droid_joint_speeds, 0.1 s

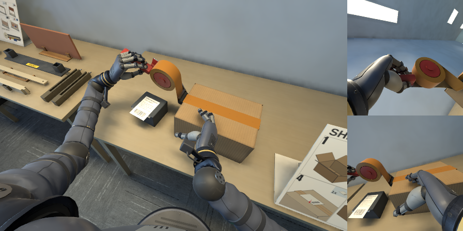R joints 9 17 -60 131 -43 -74 110, 434 23 149, 60 60 -53, 78 -57 25, 96, tips 15 -12 123, 21 105 125, 4 107 125, -12 107 122, -24 100 104. L joints 31 22 2 60 139 -84 -107, 602 230 226, 47 -88 -7, 21 18 -96, 17, tips 11 -24 125, 22 -54 124, 4 -58 125, -12 -59 121, -28 -61 109. Torso joints 651. Base. Head 12 53. Camera 122 17 594, 59 12 -79, 20 -98 0

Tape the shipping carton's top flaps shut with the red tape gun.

[0.01, -0.01, 0.00, 0.01, 0.01, -0.01, -0.01, 0.00, 0.000, 0.000, 0.000, 0.000, 0.000, 0.000, 0.000, 0.000, 0.000, 0.000, 0.000, 0.000, 0.000, 0.000, 0.000, -0.23, 0.10, 0.01, 0.45, -0.13, 0.47, 0.37, 0.99, 0.010, 0.000, 0.000, 0.000, 0.000, 0.000, 0.000, 0.000, 0.000, 0.000, 0.000, 0.000, 0.000, 0.000, 0.000, -0.005, 0.000, 0.000, 0.00, 0.00, 0.00]
